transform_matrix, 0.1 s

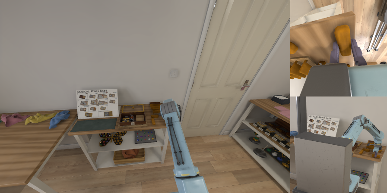R 699 -126 821, 1 0 -100, -100 0 -1, 27. Base. Camera 29 176 1535, 85 -8 -52, -10 -100 0
matrix: 0.003 -1.000 0.008 0.699 -1.000 -0.003 -0.001 -0.126 0.001 -0.008 -1.000 0.821; gripper: 0.027
base: 0.000 0.000 0.000

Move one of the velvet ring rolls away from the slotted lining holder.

matrix: 0.003 -1.000 0.009 0.699 -1.000 -0.003 -0.001 -0.126 0.001 -0.009 -1.000 0.821; gripper: 0.037
